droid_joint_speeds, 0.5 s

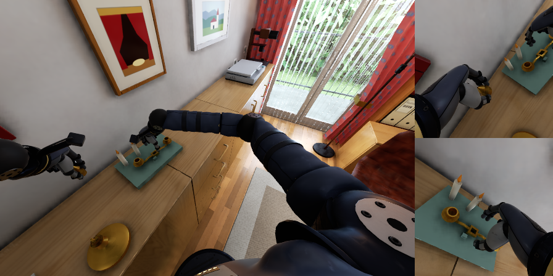R joints 75 16 -82 79 54 -59 35, 641 39 90, 0 0 -100, 85 53 0, 60, tips 15 9 124, 23 84 125, 6 84 125, -10 40 66, -21 39 59. L joints 80 62 -73 127 55 -89 73, 510 248 200, 0 0 -100, -98 -20 0, 19, tips 15 -28 124, 24 -62 126, 6 -62 125, -10 -43 56, -22 -41 51. Torso joints 786. Base. Camera 144 -31 585, 64 -28 -72, -39 -92 1

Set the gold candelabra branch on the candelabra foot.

[-0.10, -0.02, -0.03, -0.04, -0.15, 0.05, 0.11, 0.64, 0.000, 0.026, 0.000, 0.000, -0.023, 0.000, 0.000, -0.023, 0.000, 0.000, 0.000, 0.000, 0.000, 0.000, 0.000, 0.00, 0.00, 0.00, 0.00, 0.00, 0.00, 0.00, 0.96, 0.000, 0.000, 0.000, 0.000, 0.000, 0.000, 0.000, 0.000, 0.000, 0.000, 0.000, 0.000, 0.000, 0.000, 0.000, 0.000, 0.000, 0.000, 0.000]
